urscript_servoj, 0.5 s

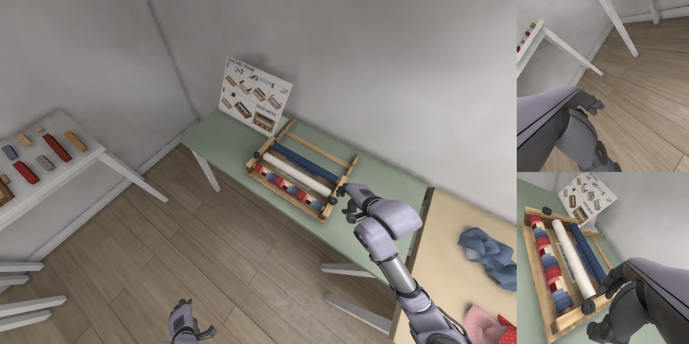R joints -15 34 143 16 -88 35, 372 -344 994, 0 1 -100, 99 -16 0, 46, tips 15 16 124, 23 77 125, 5 77 125, -11 40 66, -27 38 59. L joints -57 17 129 163 58 -134, 84 265 753, -25 5 -97, -87 -45 20, 96, tips 15 12 123, 26 -105 124, 5 -106 125, -16 -106 122, -40 -102 103. Torso joints 503. Base. Camera 224 -10 1597, 47 -7 -88, -16 -99 0
servoj([-0.2662, 0.5899, 2.4916, 0.2708, -1.5429, 0.6024]) # right
rq_move(133) # right
set_thumb([0.015, 0.016, 0.124]) # right
set_index([0.023, 0.077, 0.125]) # right
set_middle([0.005, 0.077, 0.125]) # right
set_ring([-0.011, 0.040, 0.066]) # right
set_little([-0.027, 0.038, 0.059]) # right
servoj([-0.9995, 0.2958, 2.2476, 2.8532, 1.0080, -2.3321]) # left
rq_move(0) # left
set_thumb([0.015, 0.012, 0.123]) # left
set_index([0.026, -0.105, 0.124]) # left
set_middle([0.005, -0.106, 0.125]) # left
set_ring([-0.016, -0.106, 0.122]) # left
set_little([-0.040, -0.102, 0.103]) # left
set_torso([0.503])
set_base([0.000, 0.000, 0.0000])

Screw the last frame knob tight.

halt
